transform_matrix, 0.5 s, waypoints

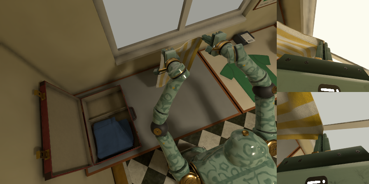R 764 -136 521, 94 3 -34, 34 0 94, 3. L 763 113 520, 93 -12 -36, 36 0 93, 3. Base. Camera 324 379 1110, 41 -8 -91, -34 -94 -7
right matrix: -0.027 0.343 0.939 0.764 1.000 0.005 0.027 -0.136 0.005 0.939 -0.343 0.521; gripper: 0.003
left matrix: 0.114 0.361 0.926 0.763 0.992 0.005 -0.124 0.113 -0.049 0.933 -0.358 0.520; gripper: 0.003
base: 0.000 0.000 0.000

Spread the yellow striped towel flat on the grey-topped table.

right matrix: -0.010 0.269 0.963 0.793 1.000 0.010 0.008 -0.136 -0.007 0.963 -0.269 0.512; gripper: 0.000
left matrix: 0.004 0.260 0.966 0.790 1.000 -0.003 -0.004 0.110 0.002 0.966 -0.260 0.518; gripper: 0.000
